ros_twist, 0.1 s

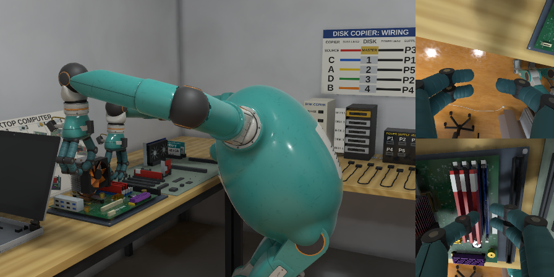R 506 64 69, 4 11 -99, -31 -94 -12, 14, tips 0 -16 145, 12 15 146, -12 15 147. L 425 485 195, 0 0 -100, -15 -99 0, 27, tips 0 23 129, 12 -21 130, -12 -22 130. Base. Camera -87 1540 500, 18 -97 -19, -98 -18 -1

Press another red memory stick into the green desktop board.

right_twist: {linear: {x: -0.002, y: -0.001, z: -0.041}, angular: {x: 0.00, y: 0.00, z: 0.00}}
right_gripper: {position: 0.014}
right_thumb: {thumb_x: 0.000, thumb_y: 0.000, thumb_z: 0.000}
right_index: {index_x: 0.000, index_y: 0.000, index_z: 0.000}
right_middle: {middle_x: 0.000, middle_y: 0.000, middle_z: 0.000}
left_twist: {linear: {x: 0.000, y: 0.000, z: 0.000}, angular: {x: 0.00, y: 0.00, z: 0.00}}
left_gripper: {position: 0.027}
left_thumb: {thumb_x: 0.000, thumb_y: 0.000, thumb_z: 0.000}
left_index: {index_x: 0.000, index_y: 0.000, index_z: 0.000}
left_middle: {middle_x: 0.000, middle_y: 0.000, middle_z: 0.000}
cmd_vel: {linear: {x: 0.000, y: 0.000}, angular: {z: 0.00}}
